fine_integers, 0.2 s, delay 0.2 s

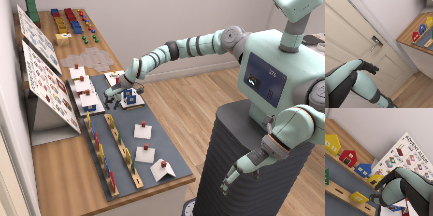R 558 -293 118, 7 -2 -100, 98 -19 7, 6, tips 13 26 105, 13 53 105, 5 37 62. L 405 316 285, 0 0 -100, -100 0 0, 81, tips 13 10 103, 18 -89 104, 3 -90 105. Base. Camera 813 634 849, -37 -70 -60, -91 41 8
55798,-29276,11823,23793,19601,683,593,1316,2626,10468,1322,5288,10531,512,3668,6216,40493,31604,28510,22222,-22192,-26,8060,1271,1030,10332,1783,-8902,10427,343,-8951,10525,0,0,0

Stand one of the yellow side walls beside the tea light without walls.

56006,-28815,6879,23150,20494,825,562,1332,2568,10486,1313,5284,10527,509,3681,6220,40501,31588,28506,22216,-22188,-18,8060,1270,1030,10332,1784,-8901,10427,343,-8951,10525,12,2,1
